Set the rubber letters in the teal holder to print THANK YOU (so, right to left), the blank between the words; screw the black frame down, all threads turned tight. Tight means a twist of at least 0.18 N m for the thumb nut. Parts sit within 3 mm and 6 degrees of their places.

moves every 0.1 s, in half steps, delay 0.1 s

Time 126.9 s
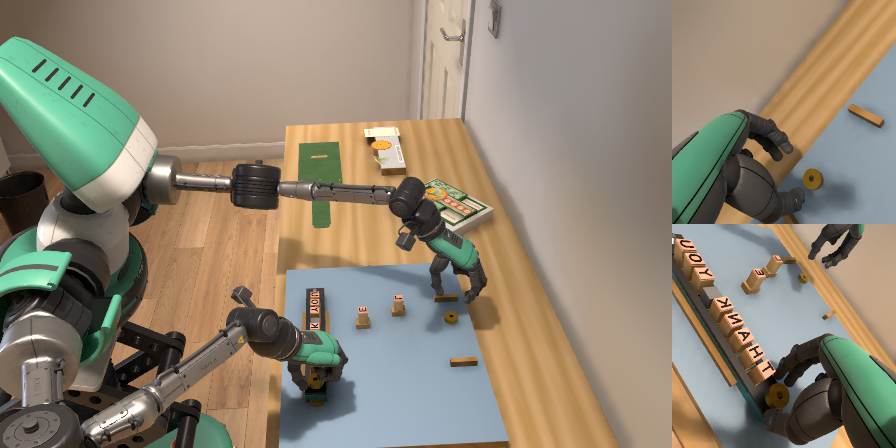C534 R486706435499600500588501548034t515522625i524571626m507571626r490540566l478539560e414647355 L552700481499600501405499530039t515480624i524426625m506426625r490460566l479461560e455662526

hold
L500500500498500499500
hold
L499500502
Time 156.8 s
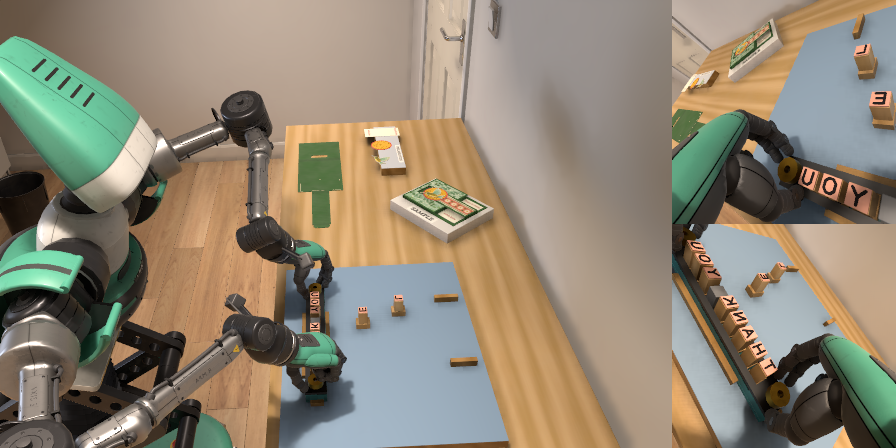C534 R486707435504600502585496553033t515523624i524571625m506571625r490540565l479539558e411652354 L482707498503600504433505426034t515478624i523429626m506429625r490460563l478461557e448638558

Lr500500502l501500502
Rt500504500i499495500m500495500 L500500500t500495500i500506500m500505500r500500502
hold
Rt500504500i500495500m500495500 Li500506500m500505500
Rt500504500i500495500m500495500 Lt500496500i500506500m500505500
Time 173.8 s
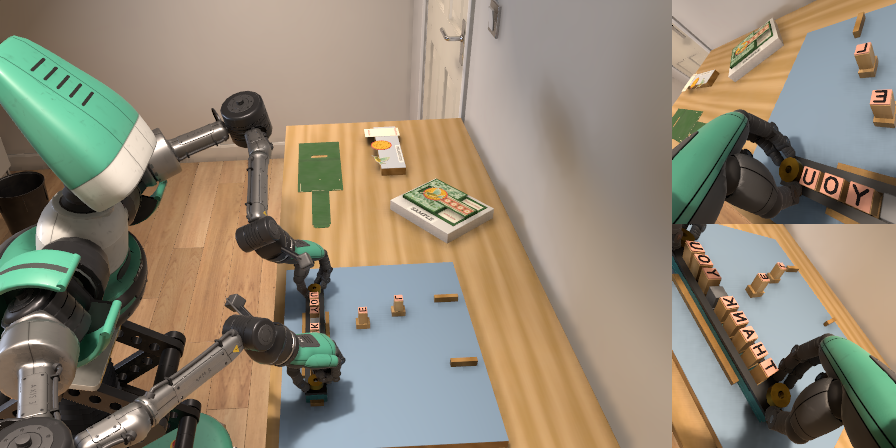C534 R486707435504600502585496553027t515526624i524568625m507567625r490541566l479540559e411651354 L482707498503600504432505426024t515473624i524434625m506434625r490460566l479461560e448639559

Ri500497501m500495500 Lt500501500i500501500m500505500
Rt500498500i500496500m500500499 Lm500503500
Ri500495500m500500499 Lt501494499i499505499m500502499
Rt500501500i500499500m500498499 Lt501488497i499507498m500504497r500500497l500500497
Rt500506499i499497499m500495499r500500499 Li499507498
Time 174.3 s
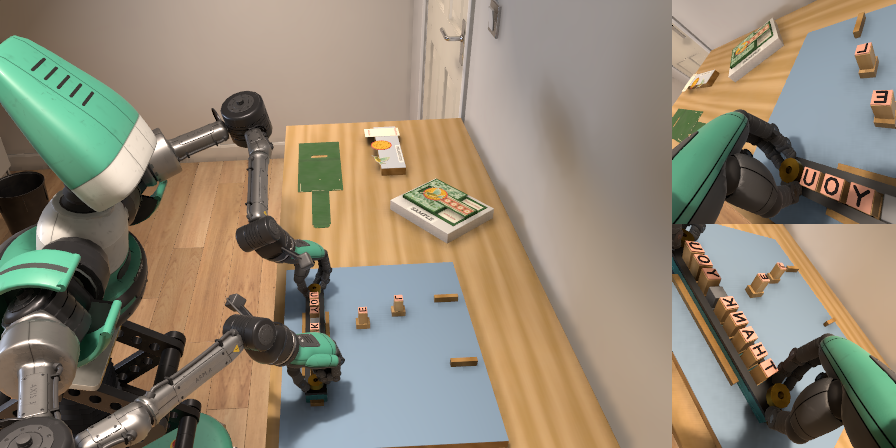C534 R486707435504600503585495553024t515525624i524563626m507565625r490541566l479540559e411651354 L482707498503600504432505426020t515472624i524436626m506438626r490460566l479461560e448639559

Rt500508499i499497499r500500497l500500497 Li499507498m500505498r500500497l501500497
Rt500508499i499496499m499495499 Lr500500497l501499498
R497500501500508500500t501509498i500496499m499494498r500500497 L500500500500508500500r500500497l501499498
R497500501499534502500t501509498i499495499r500500497l501501498 L500500500501534498500t501489497r500500497l500500498
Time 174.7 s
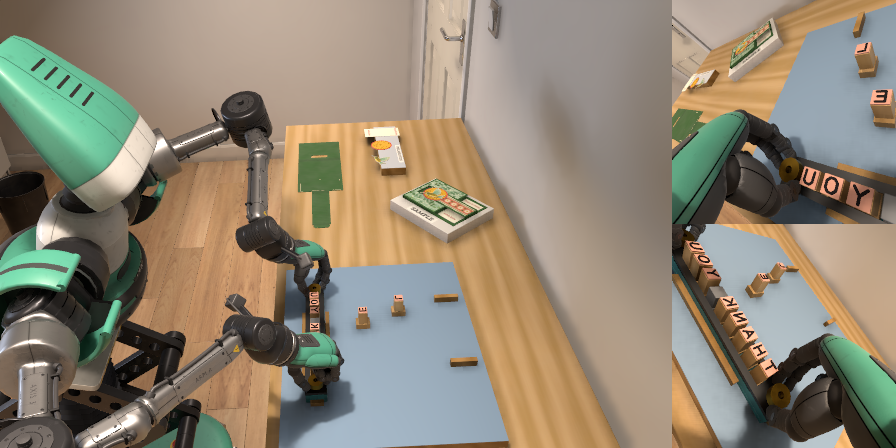C534 R486707435504600502585496553021t515527624i523563625m506563626r490540563l478540557e411651354 L482707498503600504432505427019t515471624i524436626m506438625r490460562l479460556e448639559

R497500501499564502500i499495498l501501498 L500500500501564498500i498508498r500500497l500500498e473484552
R497500501499592502500t502510497i499494498m500493497r500500497l501501498 L500500500500592500500l500500498
R496500502500608500500t502512497i499493498m500492497l500500498 L500500500502608501500r500499497l500499498
R498500503500616500500i499492498r500501497l500500498 L500500500503614499500i499508498l500499498e434512600
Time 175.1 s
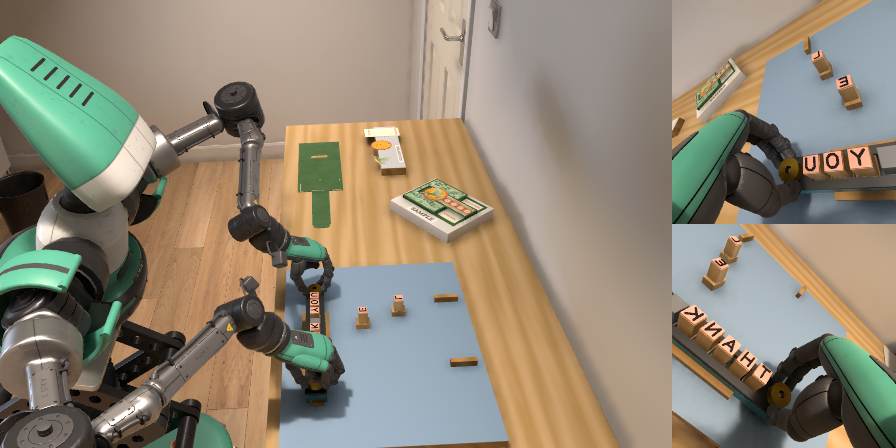C534 R486707435504600500600496508020t515529624i524564625m506564626r490540560l479541554e417649356 L482708498504600502406504466019t514471624i524436626m506438625r490460559l479460553e443637568

R498500503500612500500l500500498 L500500500501610498500t502488497m500505498
R499500502499598502500r500501497l500501498e592472579 L498500499500598500500t502486497i499509498m500506498r499499499l500499499
R497500501499576502500r500501498 L498500499500576500500t502486496i499509497e458508546
R497498501499544502500 L499500497498542499500r499498499
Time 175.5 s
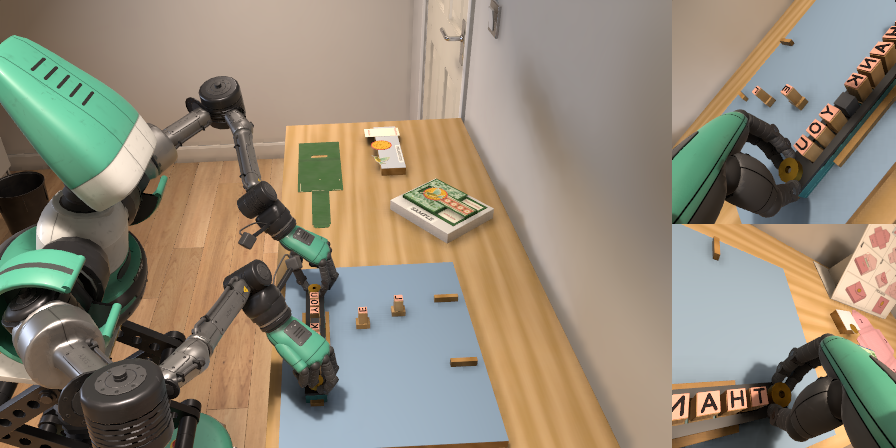C534 R486707435504600498580496440020t514529624i524563625m506564626r490541557l478541552e435644369 L482708498504600499407504536019t514471624i524436626m506438625r490459557l478459551e431640585

L499500497498516499500
Rm500491497r500501499 Lt502485496
hold
hold
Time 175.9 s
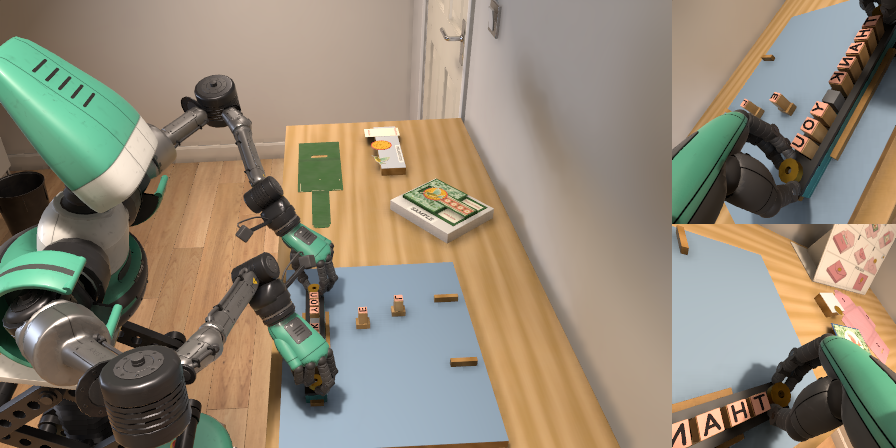C534 R486706435503600497572496431020t515529624i524563625m506563626r490542556l478542551e440643374 L482708498504600498412505548019t514472624i524437625m506439625r490457556l478458551e428640588

R497500501500492500500t502510497i498493498m500492497 L498500499500490500500t503486497i499507498m500505498
R497500501500478500500t501505499i499497499m500496499 L498500499500478500500t501494499i499503499m500502499
R497500501500454500500t499500500i500501500m500501500 L497500498500454500500t500501500i499500500m499500500
R497500501500430500500t499499500e441506447 L497500498500430500500i500499500m500499500
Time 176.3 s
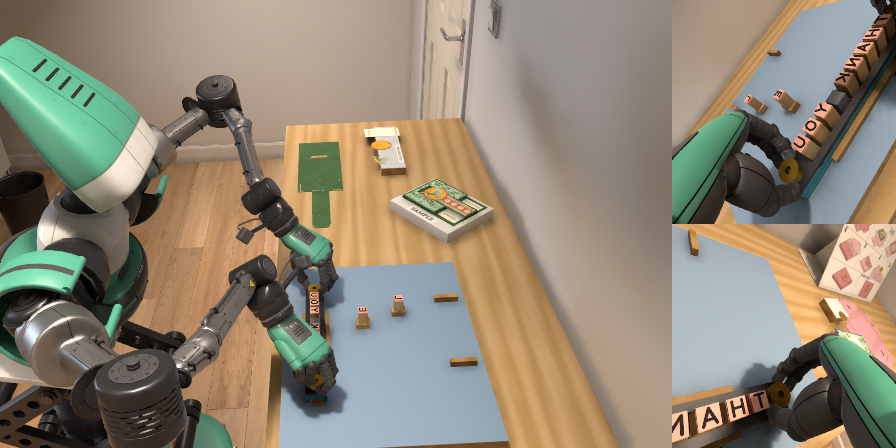C534 R486707435504600497581495442021t516528624i524565626m506564626r490543556l478542551e437644371 L482708498504600499406505534020t513472624i524436625m506438625r490457556l478458551e430640586

R497500501502408501500t499498500i500501500m500502500 L498500499499408502500t501502500i500498500m500499500
R500498500501398498500t500497500i500502500m500502500 L498500499497396501500t501502500i500498500m500499500e565484411
R500500500501394498500t500496500i500504500m500503500 L498500499498390499500t501504500i500496500m500498499
R501500498501396498500t500496500i500505500m500506499r500498504l500499501 L498498499500392500500t501505500i500495500m500493499r500500503l501502502e558494400
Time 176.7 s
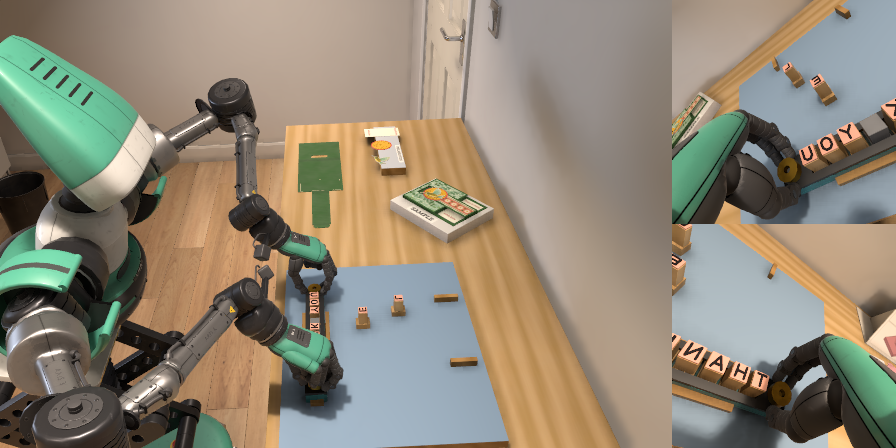C534 R486707435504600499600496495026t515526624i524567626m506567626r490543556l478542551e424647361 L482708498504600500403504478025t513474624i524434626m506435626r490457556l478458551e438638576

R501498498501410498500m500504499r500499504l501498505 L500496500500408500500t501502500i500496500r500501504l500501503
R504498498502430497500t500499500r500498507l500499504 L500496500501428498500m500496500r500502507l501502506
R503498499502460497500l500499503 L500498500503458499500r500501504
R500498500503484499500r500499505l500500502 Lr500499503l500500503
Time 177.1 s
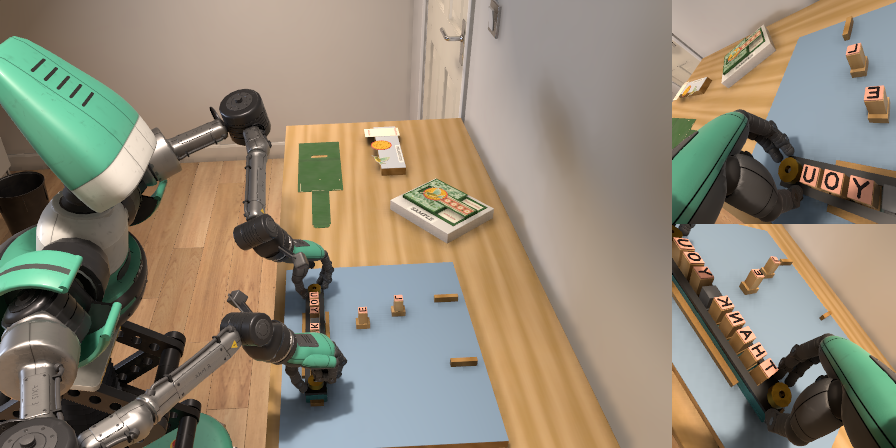C534 R486707435504600502585496552033t515523624i524571626m506571625r490540563l478540555e412652354 L482708498503600503432505427033t514477624i524429626m506429625r490459562l479461557e448639559

Rr500500502 Lr500500502l500500502
R500498500r500500502l500500502 Lr500500502
hold
R500500500t500504500i500494500m500495500l501499503 Lt501495500i500506500m500504500r500501502l501500501
hold
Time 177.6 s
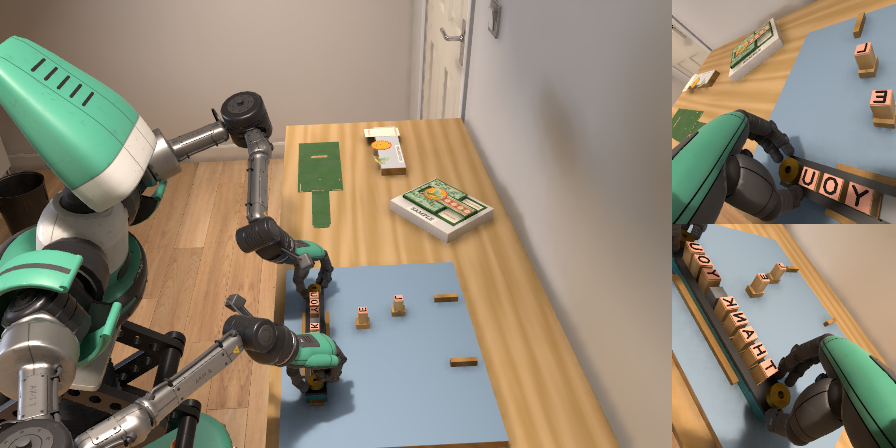C534 R486707435503600503585496553033t515523624i524571626m506571625r490540565l478540558e411652354 L482708498503600504433505426033t514477624i524429626m506429625r490459565l478461559e448639558

Rt500504500i500493499m500495500 Li500506500m500505500
Rt500501500i499493499m500495500 Lt500496500i500506500m500505500
Rt500499500m500495500 Lt500501500i500504500
Ri500501500m500495500 Li499501499m500505500
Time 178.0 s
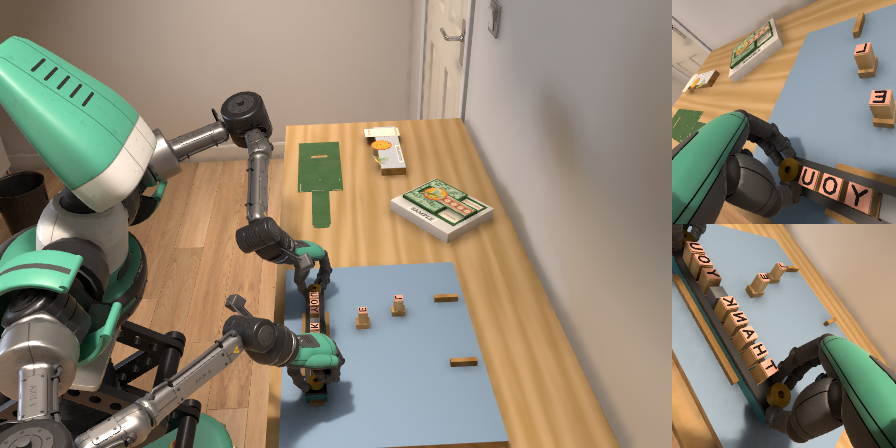C534 R486707435503600503585496553024t515526624i524564625m506565625r490540566l479539560e411652354 L482708498503600504433505426023t515473624i524435626m506435625r490460566l479461559e448639558

Rt500503500i500499500m500499500 Lt500496499i499504499m500501500
Rt501509498i499497499m500498499r500500499l500501499 Lt501489498i499506499m500502499r500500498l500500499
Rt501512497i499495499m500497498r500500497l500500497 Lt501485496i499508498m500503498r500500497l500500497
Rt501509498l501500497 Lt501489497i499507498
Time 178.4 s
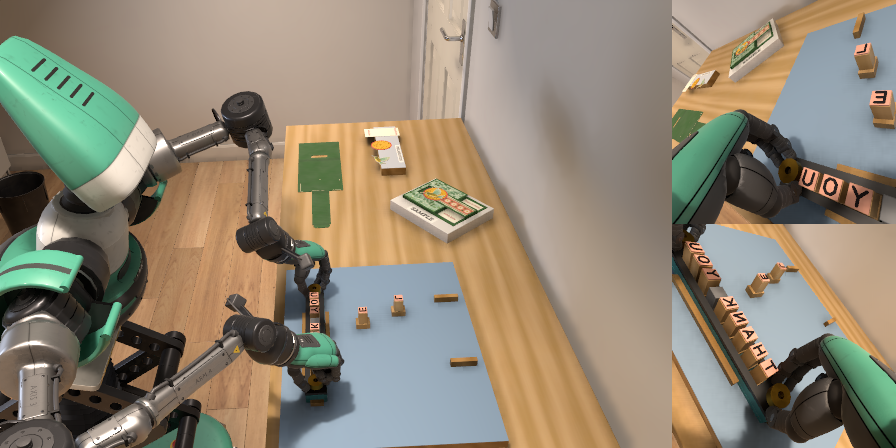C534 R486707435503600503585496553022t515527624i524563625m506563626r490540565l479539559e411652354 L482708498503600504433505426021t515472624i524437626m506436625r490460565l479461559e448639558

R500500500500516500500t501509498m500496498r500500497l501500497 L500500500500516500500t501489497m500505498r500500497l501500497
R497500501499544502500r500500497l501501497 L500500500500544500500i499508498r500500497
R496500502499572502500e535480516 L499500502500572500500l501499498e470486561
R496500502499594502500t501509498i499495498m500495498r500500497l500500498 L499500502500594500500t500488497r500500497l500500498
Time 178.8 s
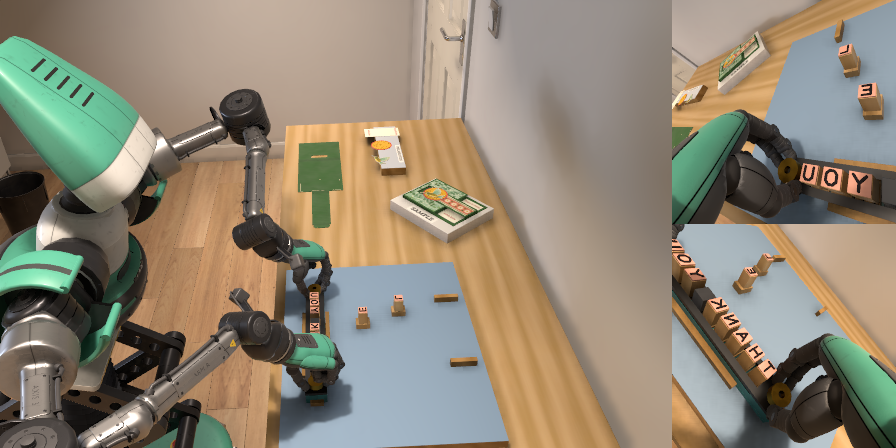C534 R486707435503600502593496536021t515528624i524563625m506564625r491540561l479540555e412652354 L482708498504600503420505440020t515472624i524437626m506436625r490460561l479460555e447638561

R499500502499606502500t501510497i499494498m499492497r500500497l500500498 L500500500501606498500t501487497m500505498l500500498
R499500502499612502500t502511497i499493498l500500498e604464568 L500500500503612499500t501486496i498509497m500506498r500499497l500500498e434512600
R498500499497608501500r499501498l500501498 L500500500503608499500t501485496l500499498
R498498499497596501500i499493498 L500500500500594500500r500499498e442514567
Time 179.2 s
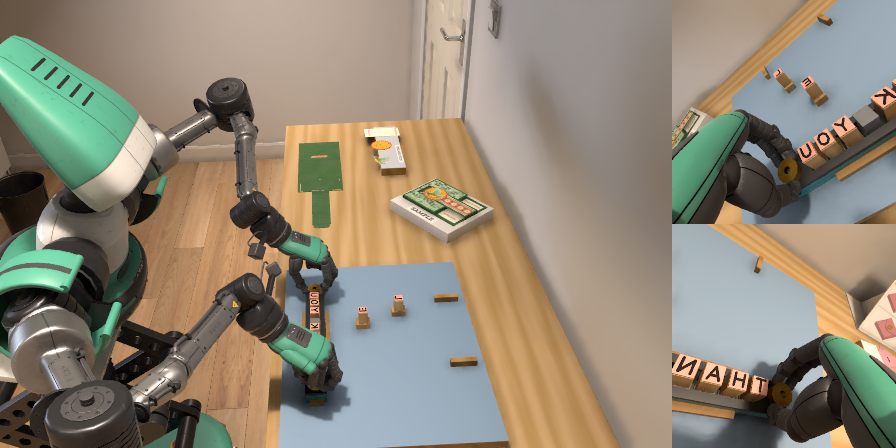C534 R486707435504600499590496457020t515529624i524563625m506564625r490540558l479540552e432644366 L482708498504600501402504518020t515472624i524438626m506436625r490459558l479460552e433639582

R497500501499570502500t501511497m500492497l500501499 L500500500498570499500r500499498l500499499
R497498501499538502500r500501499l500501499 L500500500498536499500
L498500499
Lr499498499l500499499
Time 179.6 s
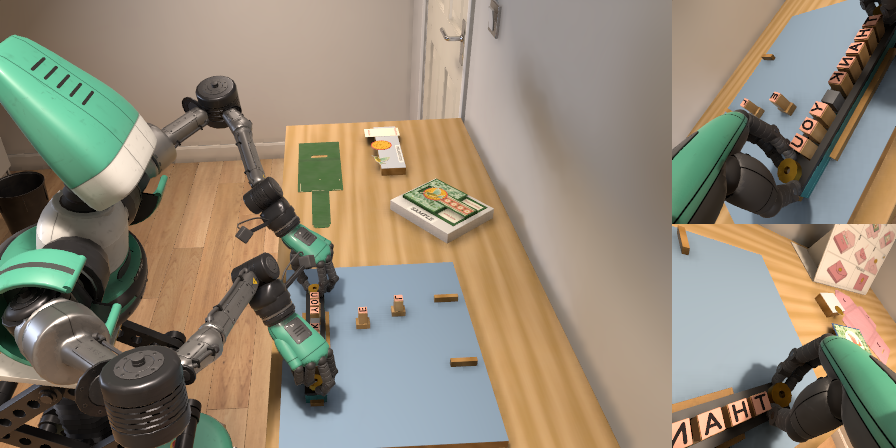C534 R486707435503600497571496430020t515529624i524562625m506564625r490541557l478541551e440643374 L482708497505600498412505548020t515472624i524438626m506437625r490459556l478459551e428641588

Rt500511497r500502499
R496500499500498500500t500509498i499494498m500494498r500501499 Lt501488497i499507498m500505498r500499500
R497500498500490500500t500503499i500498499m500498499r499500500 L498500499500492500500t500495499i500503499m500502499r500501500l500501500
R498500499500480500500t500499500i500501500m500501500r500499501 L498500499500482500500t500501500i500499500m500499500l500501501
R498500499502456501500t500499500i500501500m500501500 L498500499500458500500t500501500m500499500r500501500e523488476
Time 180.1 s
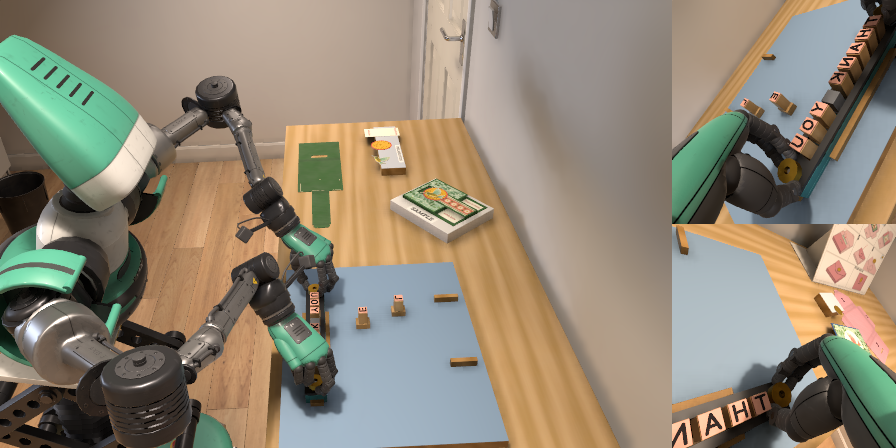C534 R486707435504600497574495433021t516528624i524563625m506564625r490542556l478541551e439644373 L482708498504600498410505544021t514472624i525437626m506436625r490458556l478458551e429641587

R497498501500430500500t499498500i500502500m500502500e443506448 L498500499500432500500t501502500i499498500m500499500
R498498499500410500500t499498500i500502500m500502500 L498498499500410500500t501502500i500498500m500498500
R498498499501398498500t499496500i500503500m500504500 L498498499497400501500t501505500i500494500m500495500r500500501l501500501
R498500499501392498500t500498500i499503500 L498498499497394501500i500493500m500495500r500502503e562490409
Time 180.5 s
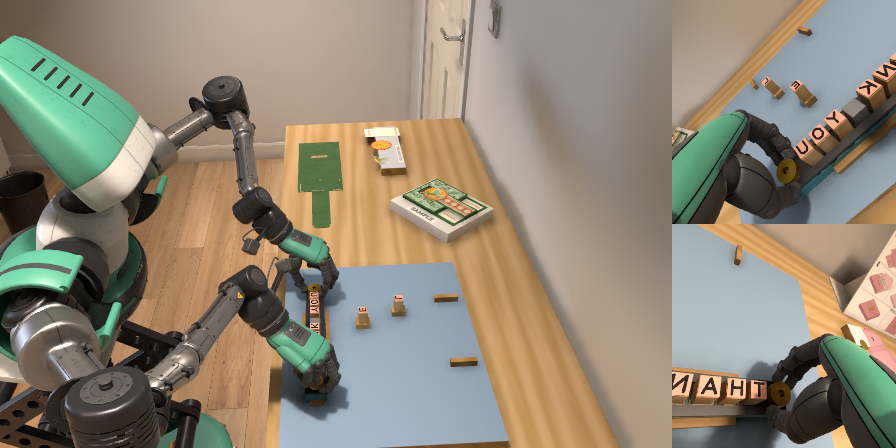C534 R486707435503600499597496475026t515526624i524566625m506567625r490541557l478541551e425647361 L482708498504600500400504497026t515474624i524434626m506433625r490458556l478459551e438638576

R500500500501394498500m500503500r500500501l500500501 L499500502500394500500t500502500i499495500r500501506l501502505
R503498499502408497500t500499500i500503500r500500503l500500503 L500498500502408501500l500501504
R504498498502428497500i500502500r500499503l500499503 L500500500502428501500r500500503e532508437
R503496499502456497500r500497504l501498505e479504491 L500500500500456500500i500501499r500500502l500500502
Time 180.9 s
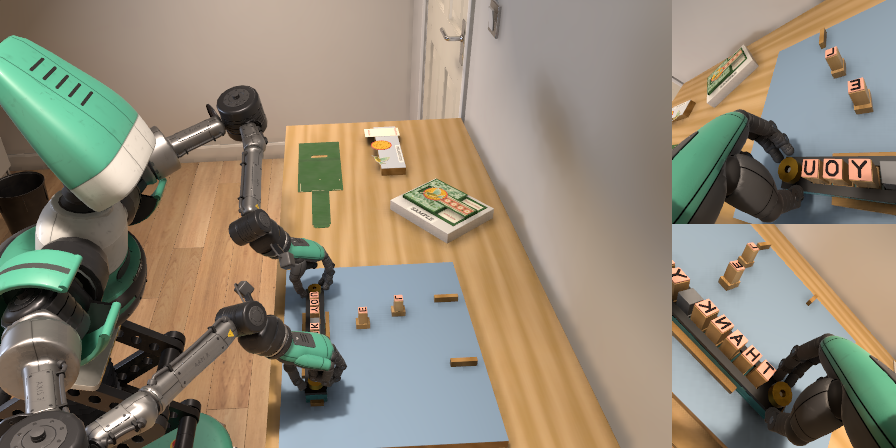C534 R485707435503600501593497536031t515524624i524569625m506570625r490541558l478541552e414651355 L482708498504600502420505440034t515478624i524429626m506429625r490460561l478460555e446638563

Rr500499505l500499503 Lr500500502
Rl500500503 Lr500500502l501500502
Rr500501503l500500502 L499500502r500500502
Rr500500502 Lr500500502l500500502
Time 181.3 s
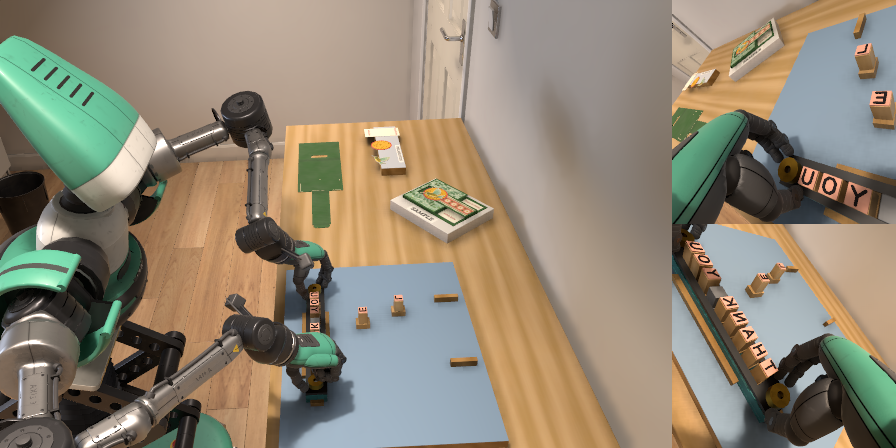C534 R486707435504600502585495553032t515523624i524571625m506570625r490540564l478540557e411651354 L482708498504600503433505426033t515478624i524430625m506429625r490460564l478460557e448639558

Rt500504501i500495500m500495500r500500502l501499502 Lt500495500i500503500m500505500r500500502l500501502
R500500500
Rt500504500i500495500m500495500 Lt501500500i500503500m500505500
Rt500505500i500495500m500495500 Lt501502500i500503501m500505500
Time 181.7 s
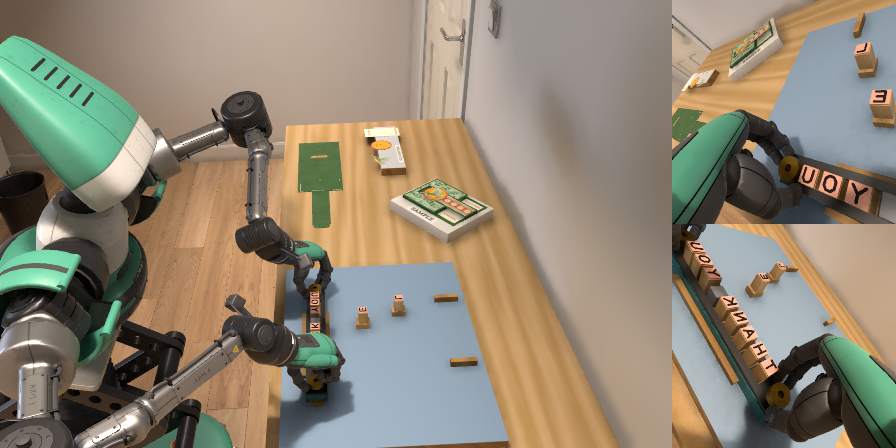C534 R486707435504600503585495553024t515527625i524566625m506566625r490540566l479539559e411651354 L482708498504600503433505426027t514475624i524432625m506434625r490460566l478461560e448639558

Rt500505500i500495500m500495500 Li500503500m500505500
Rt499500500i500497500m500500499 Li500504500m500505500
Rt500506498i499498499m500498499r500500499 Li500506500m500500499
Rt501512496i499496498m500495497r500500497l500500498 Lt500495500i500502500m500502499r500500499l501500499
Rt502516495i499494497m500493497 Lt501490498i499503499m500504498r500500498l501499498
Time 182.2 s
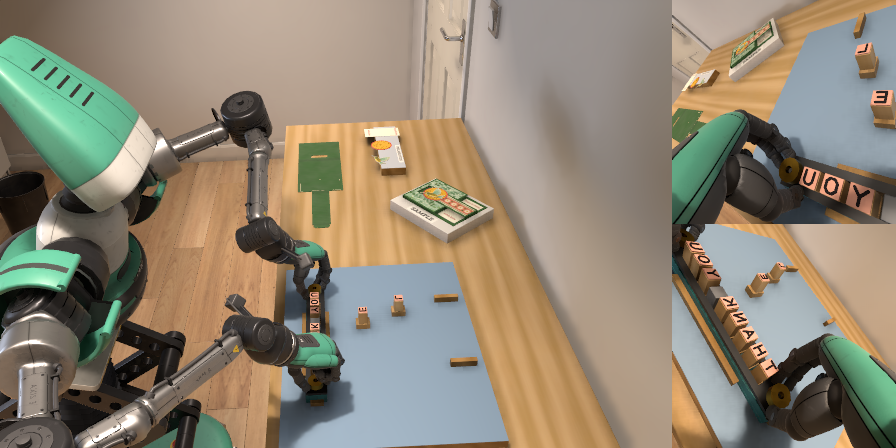C534 R486707435504600503585495553022t515527625i524564626m506564625r490540566l479539559e411651354 L482708498504600503433505426026t515478625i524436626m507437625r490460566l478461560e448639558

Ri499494498r500500497l501500497 Lt501485497i499506498m499507498r500500497l501500497
Ri499494498m500493498r500500497 Lt501487497i499506498r500500497l501500497
Rr500500497l501501497 Lt501487497i499508498m499508498r500500497l501500497
R499498502500512500500r500500497 L500498500500514500500m500508497r500500497
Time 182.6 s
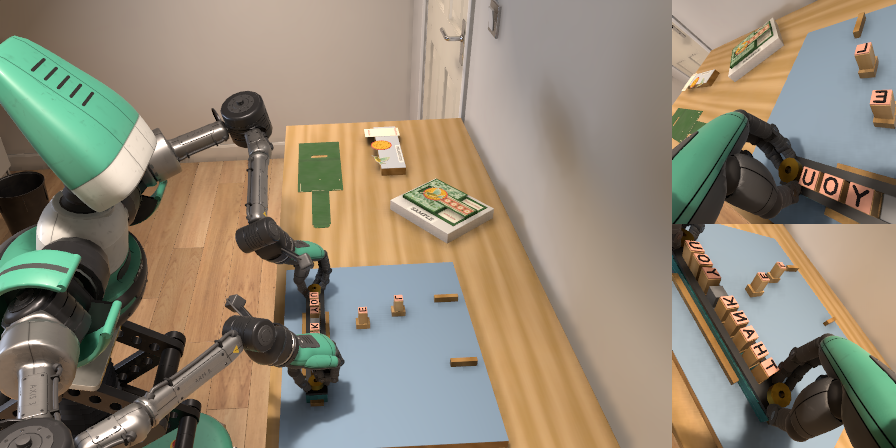C534 R486707435504600503585495553020t515529624i524563625m506564625r490540561l479539556e411651354 L482708498504600503433505426020t514472624i524436625m506438625r490460562l479461556e448639558

R497500501499540502500 L500498500500540500500r500500497l500500498
R497500501499570502500r500500497l500500498 L500500500500570500500r500500497l500500498
R497498501501592503500 L498500499502592501500e459494578
R497498501502606501500e584466547 L498500499503606499500r500499497l500499498
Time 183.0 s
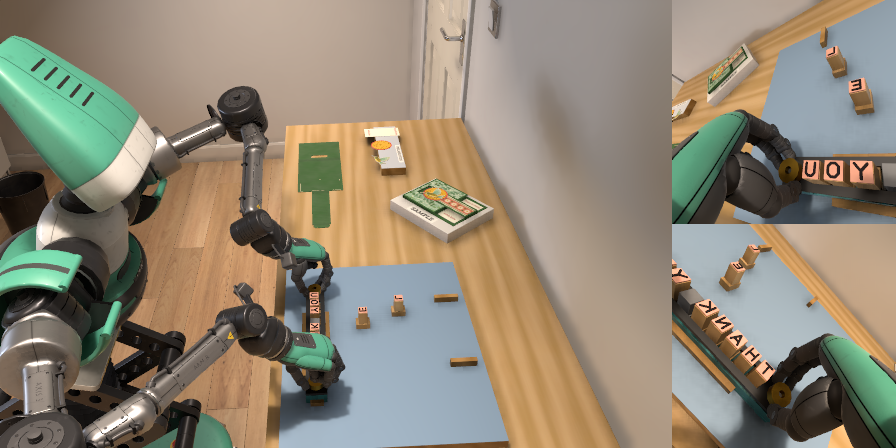C534 R486707435503600501599496514020t515529624i524564625m506564625r491540558l479540553e417650356 L482708498504600502408504460019t515472624i523437625m506439625r490460559l479461554e443638569

R497500501499612502500r499501499l500501498 L498500499501612498500
R497498501497610501500 L498500499501608498500e432516589
R497498501497598501500 L498500499500596500500r499499499l500499499
R497498501499574502500t502513497i499493498m499492497r500501499l500501499 L498500499500572500500
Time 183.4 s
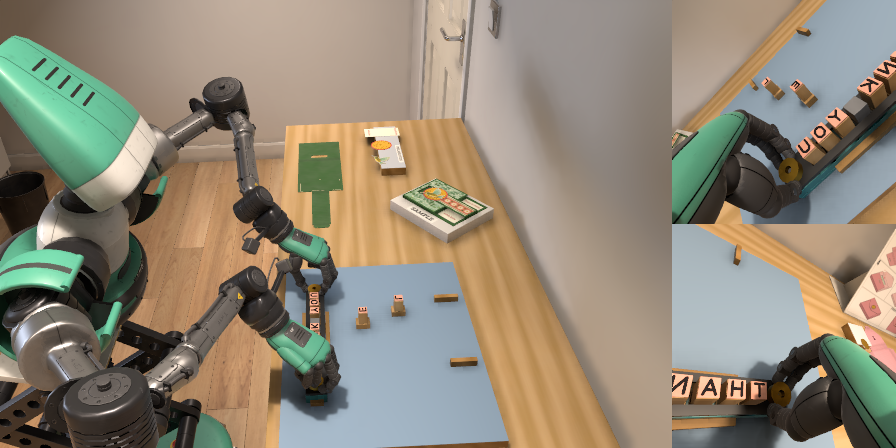C534 R486707435504600498583496445020t515529624i524564625m506564625r490540557l479541551e435643370 L482708498504600499405504531019t515472624i523437625m506439625r490459557l479460552e431640585

R498500499499540502500 L498500499498540499500
Lr500499499l500499499
Rr500502499 L497500498500502500500
hold
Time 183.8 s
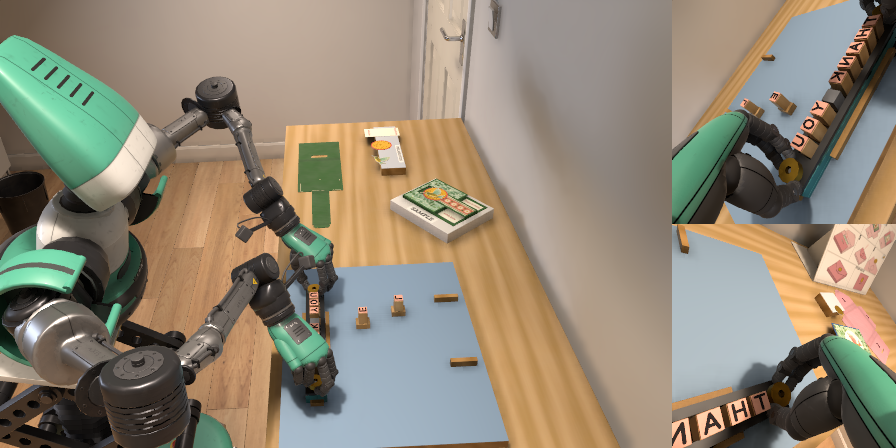C534 R486707435503600497572496431019t515529624i524564625m506563625r490541556l478542551e439643374 L482708498505600498412505548019t515472624i523437625m506439625r490458556l478458551e428641588

R498498499t501511497m500494498 Lt500489497i499506498m500506498r500499500
R498498499500494500500t501505499i499497499m500498499r500499500 L497500498500492500500t500496499i500503499m500503499
R498498499500484500500t500499500i500501500m500501500 L497500498500482500500t500501500i500499500m500499500r500501500
R497500501501460498500t500499500m500501500e468500469 L497500498499458502500t500501500i500499500r500501500e523488479
R497500501501436498500t499498500i500502500m500502500 L497500498499434502500t501502500i500498500m500499500
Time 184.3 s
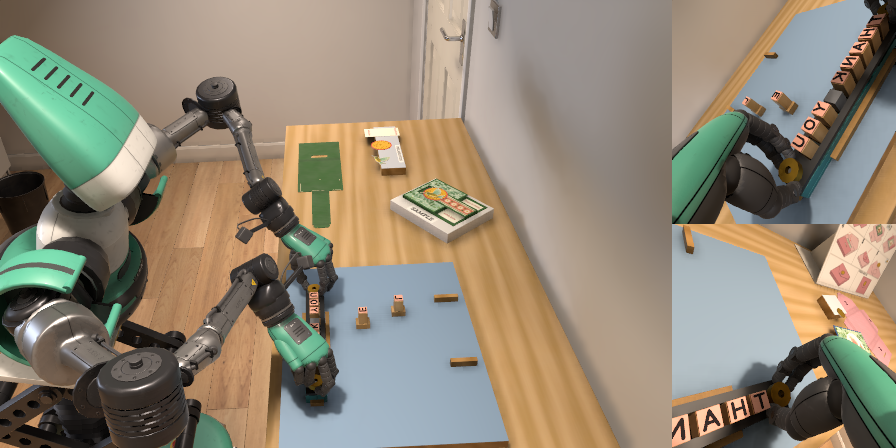C534 R486707434503600497576496435021t516529624i524565625m505564625r490542556l478542551e439643373 L482708498505600498410505543021t515473624i524436625m506438625r490458556l478458551e428641588

R498500499501414498500t499498500i500502500m500502500 L498500499500412500500t501502500i500498500m500499500
R498500499500400500500t499495500i500504500m500504500r500500501l500500501 L498500499500398500500t501504500i500495500m500497499r500500501l500500501e566482414
R500498500501394498500i500504500m500505500r500499504l500499503 L500498500500392500500t500503500i500495500m500494499r500501504l501502503
R500498500501394498500m501504500r500499503 L500496500500392500500m500493499l501502505
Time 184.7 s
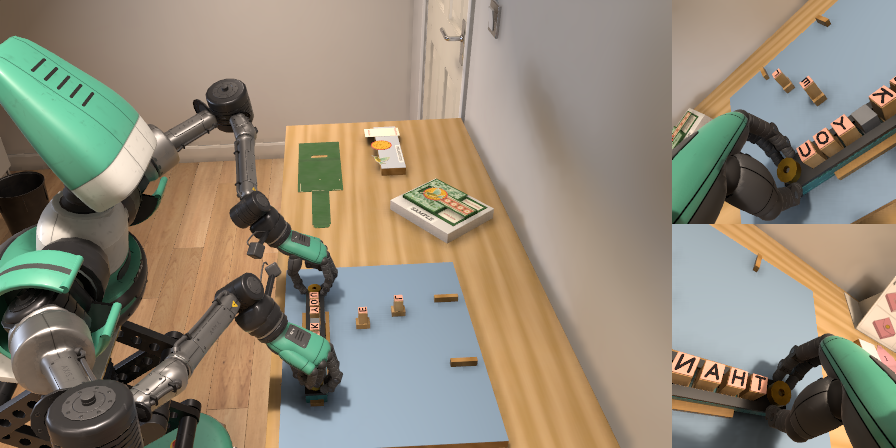C534 R485707435503600499598497483027t515526624i524568625m505567625r490542556l478542551e425647361 L482708498504600500400504491027t515476624i524433626m506434626r490458556l478458551e438639577

R501498498502408497500i499501500r500499506l501498505e434520469 L500498500500404500500m500496500r500501507l500501503e547504414
R504498498502426497500l500499504 L500498500501422498500l501502503
R503498499501454498500l500500503 L500498500501452498500r500500504l501502503
Rr500500502l500500502 Lm500501500r500500502
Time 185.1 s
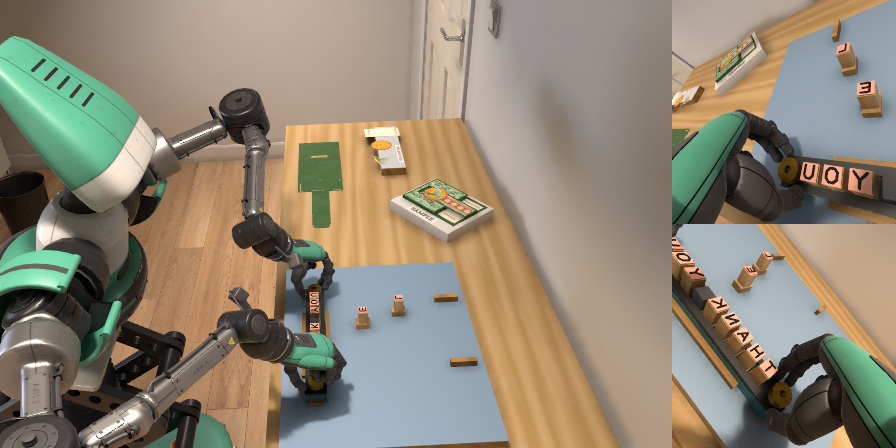C534 R486707435504600502589496545033t515523624i524570625m506571625r490540562l479540556e412651354 L482708498503600503426504433034t515477624i524429626m506428625r490460563l478460555e447639561

Rr500500502 L499498502500494500500r500500502
Rr500500502l500500502 Lt500499500l500499501
Rr500500502l500500501
Rt500504500i500496500m500495500l501499501 Lt500496500i500505500m500504500l500499502
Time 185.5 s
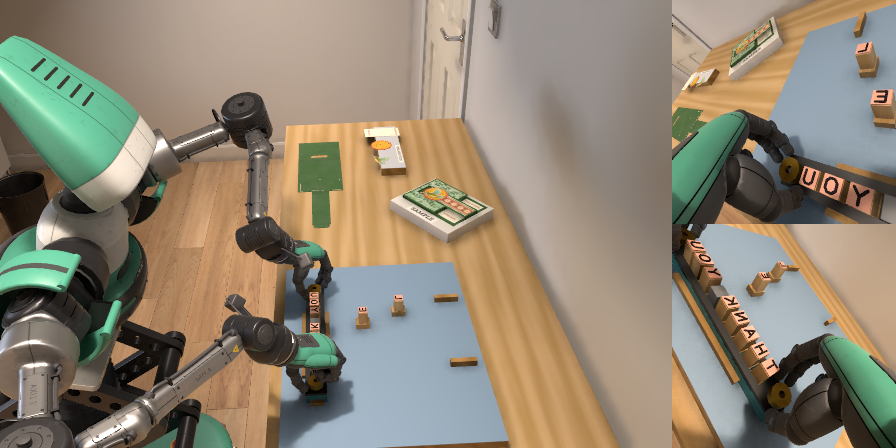C534 R486707435504600502585496553033t515523624i523570625m506571625r490540565l478540558e411651354 L482708498503600503433505426034t515478624i524429626m506429625r490460566l479462558e448639559

Rt500505500 Lt500496500i500506500
Ri500496500m500495500 Lt500496500i500506500m500504500l500500501
Rt500499500i500496500m500494500 Lt500496500i500506500m500504500
Rt500499500i500496500m500495500 L500500500i500501499m500504500
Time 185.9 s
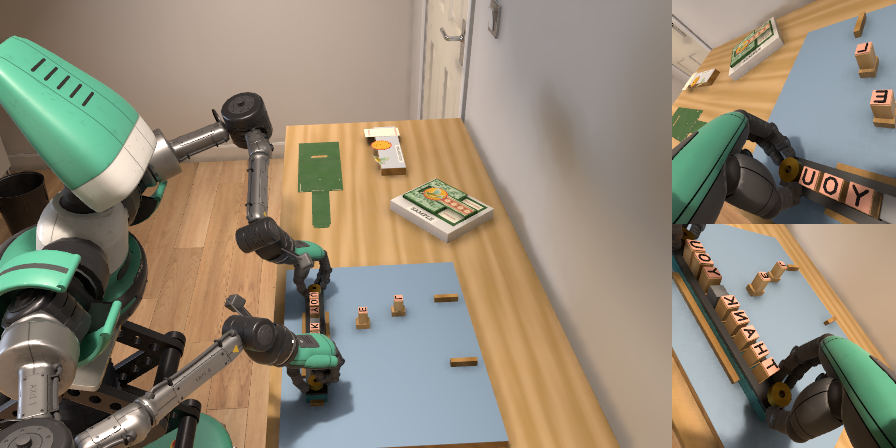C534 R486707435503600502585496553025t515526624i523566625m506566626r490540566l479539559e411651354 L482708498503600503433505426025t515473624i524434626m506434625r490460566l479461560e448639559

Ri500496500m500499500 Lt500501500i500500499m500504500
Ri500495500 Lm500504500
Rt500504499i500499499m500497498 Lm500505500
Rt501509498i499497499m500494498r500500498l500501498 Lt500497500m500501500
Rt501512497i499496498m500493497r500500497l500500497 Lt501492499i499503500m500502499r500500498l500500498
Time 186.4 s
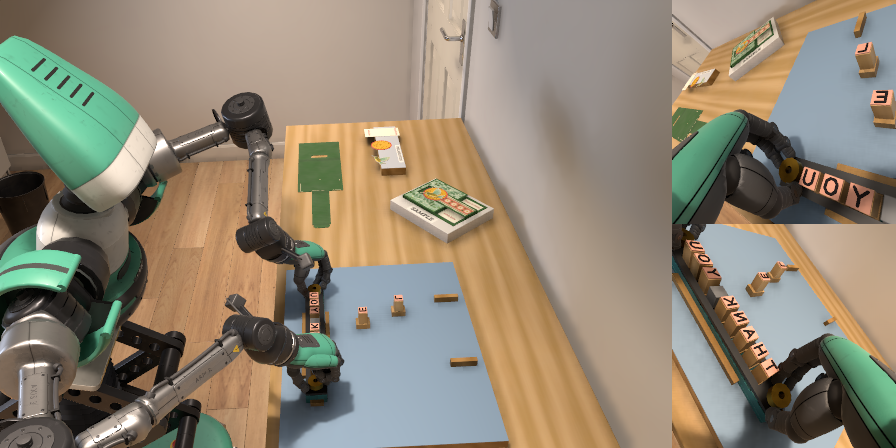C534 R486707435503600502585496553022t515526624i524563625m506563625r490540566l479539559e411651354 L482708498503600503433505426023t515474624i524434625m506438626r490460566l479461560e448639559

R500500500500510500500t501510498m500494498 L498500499500512500500t501491498i499504499m500502498r500500497l501500497
R497500501502536501500t501509498r500500497l501500498 L500500500500538500500t500491498i499505499m500505498
R496500502500566500500r500500497l501501498 L500500500500568500500t500491498i499506499r500500497l501499497e472488554
R496500502499590502500i499495499m499493498l501501498 L500500500501592498500r500500497
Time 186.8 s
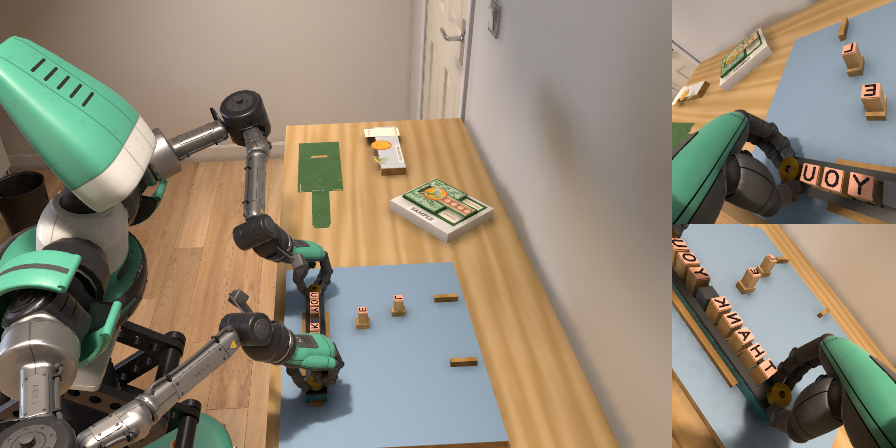C534 R486707435504600502595496532021t514528624i524563625m507564625r491540562l479539556e414651355 L482708498504600502417504444020t515471624i524435625m506438625r490460563l479461557e446638564

R499498502499606502500t502511497i499494498m499492497r500500497l500500498e584468543 L500500500501604498500m500505498r500500497l500500498
R499500502499612502500t502512497i499493498m499491497l500500498 L500500500503610499500r500500497l500500498e436506594
R499500502500610500500r499500497l500500498e603462577 L500500500503610499500t501491498l500500498
R497498501499598502500r499501498l500501498 L499500497501598498500t501489497i500506498m500506498r500499497l500499498
